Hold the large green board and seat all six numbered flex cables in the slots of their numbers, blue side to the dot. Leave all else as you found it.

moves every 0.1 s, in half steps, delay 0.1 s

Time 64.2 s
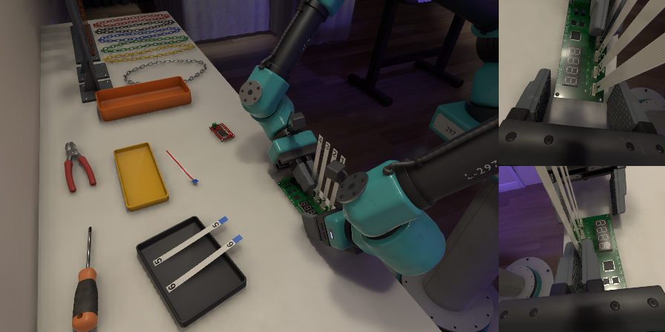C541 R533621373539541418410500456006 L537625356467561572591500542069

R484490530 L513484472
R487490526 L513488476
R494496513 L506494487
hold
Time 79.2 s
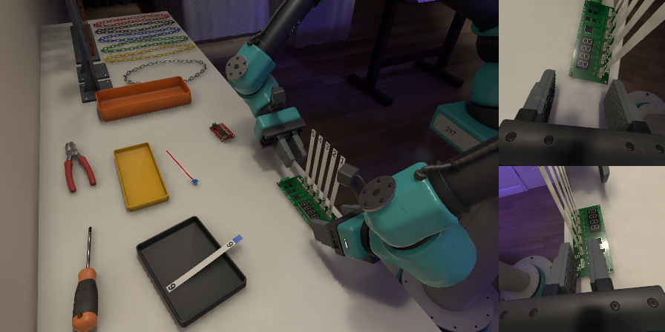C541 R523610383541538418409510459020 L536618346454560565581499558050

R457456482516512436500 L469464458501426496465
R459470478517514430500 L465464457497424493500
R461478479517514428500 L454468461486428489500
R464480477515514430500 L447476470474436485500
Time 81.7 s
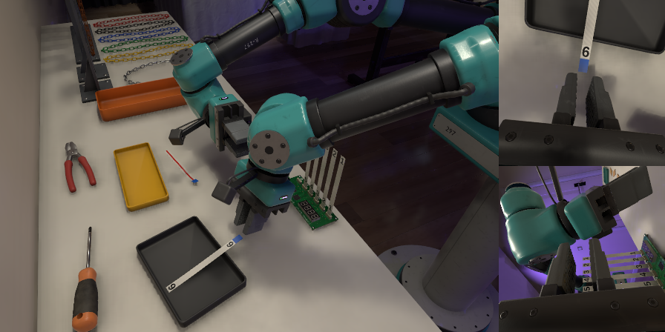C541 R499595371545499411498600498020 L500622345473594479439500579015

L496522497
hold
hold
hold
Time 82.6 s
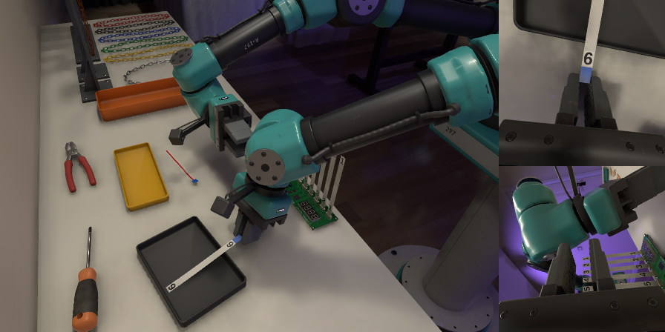C541 R499595371545499411498600498020 L500626344473594479439500579011

hold
L500500500500500500496
L500496500500500500508
L500482500
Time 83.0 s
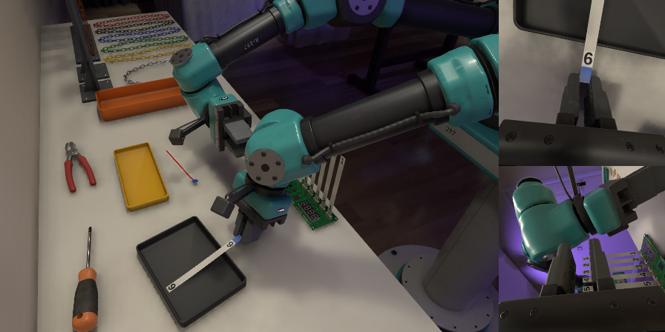C541 R499595371545499411498600498020 L500626344473594479439500579011

L500460500499500504500
L500432500492502511500
L508414499487510516500
L529416499489530514500
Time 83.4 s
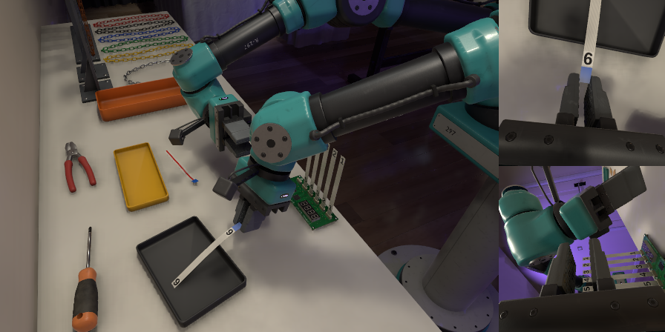C541 R499595371545499411498600498020 L500615344467591476440500580011

R504500491 L547432500494546509500
R517500464 L555450502499554506500
R530500438 L550470503502552500500
R541500418 L545478500502544498500
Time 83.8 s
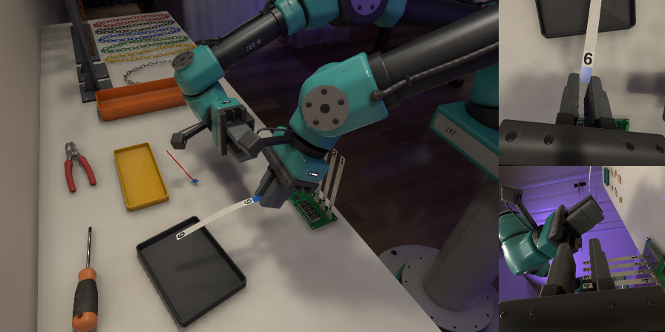C541 R502595365545499411498600498020 L510602344454588486470500595011

R539500418 L535484500500534500500
R524500437 L524490500500526500500
R508500459 L516494501500516498500
R501500464 L508496499502508500500
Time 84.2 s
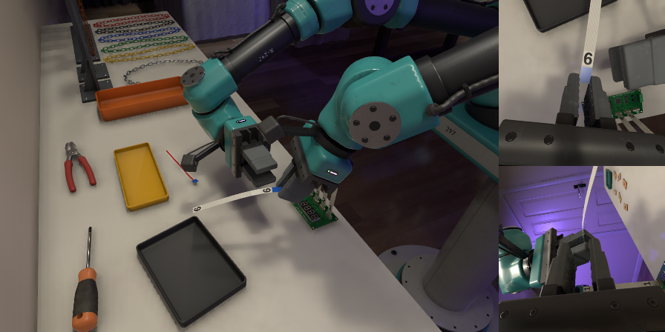C541 R508594349545499411498600498020 L517598344453588497494500600011

R501500464
R501500470 L498502500500500500500
R502498480
hold
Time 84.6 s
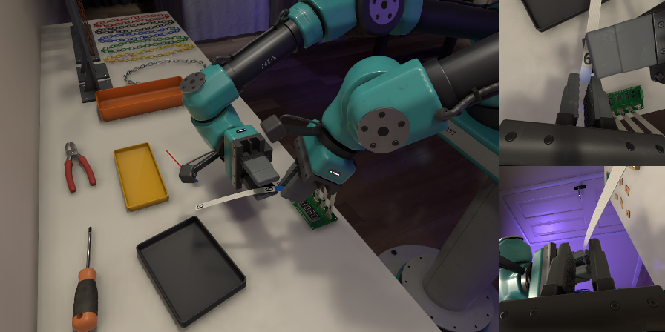C541 R508594343545500411498600498020 L517598344452588498495500600011

R500502498
hold
hold
R500500500500500500480
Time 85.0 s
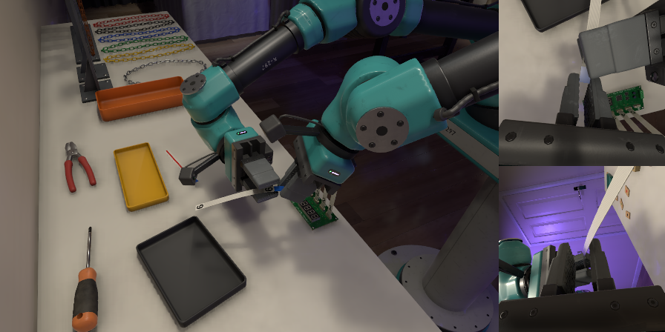C541 R508594343545499411498600498020 L517598344452588498495500600011

hold
hold
hold
hold
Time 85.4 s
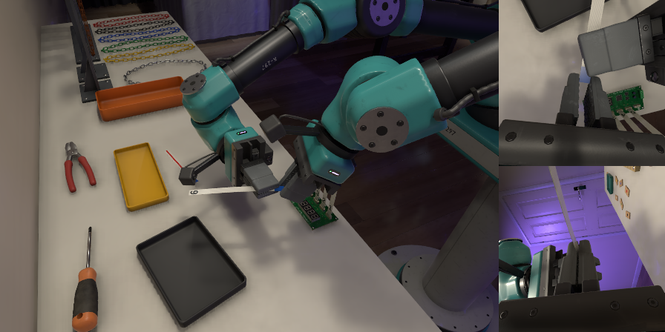C541 R508594343545499411498600498000 L517598344452588498495500600011

hold
hold
L502500500500500500540
L504500501500500500540
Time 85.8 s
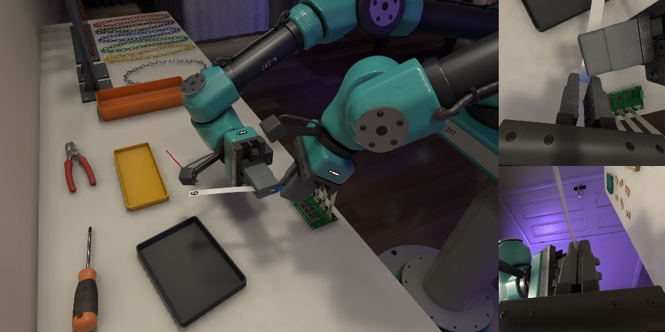C541 R508594343545500411498600498000 L517598344452588498495500600012

L510500500500500500540
R500500502 L516502499498502502540
R501504514496498509500 L520506491488510510540
R505510529494496519500 L519512485478520518540
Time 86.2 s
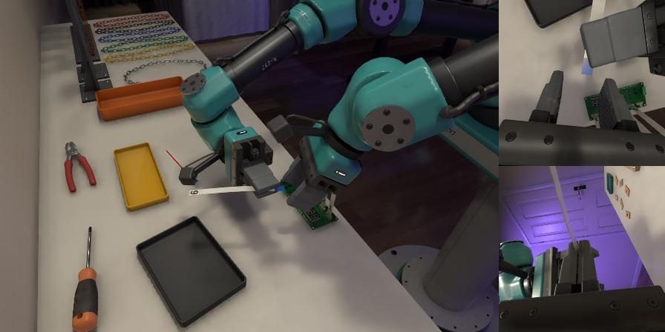C541 R508595344546500411495600497000 L520599344450586496498504600052

R507516548492494531500 L524518482485528526540
R512522569489490549500 L532526479504536533533
R513528586487488561500 L540532479519542538500
R513532594484486566500 L544532482527544542500
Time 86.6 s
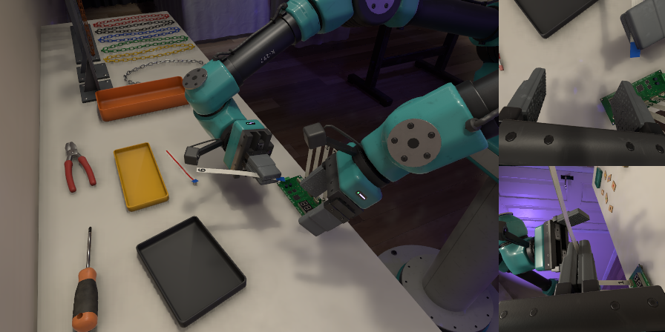C541 R510599355549507413469594490000 L525603340433574507518508598084

R514530588485486562500 L541530489526542535500
R516526570488488555500 L532530502516542521500
R516522556489490547500 L524528515506544511500
R519524550489490547500 L519526518501548506500
